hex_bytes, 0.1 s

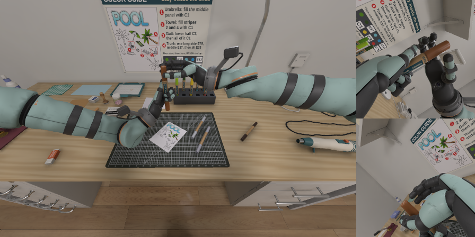R -36 134 325, -96 1 -26, -26 0 96, 32, tips 13 17 104, 21 62 105, 5 62 105. L 8 186 313, 91 -42 -4, -2 5 -100, 0, tips 55 -81 66, 19 -38 48, 5 -37 45. Base. Head 0 23. Camera 429, 0 69 72, 100 0 0

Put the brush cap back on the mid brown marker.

87F80E8068007F97E6992800800800800800800800800800800800800800800800FFF800800800800800800800800800800800800800800
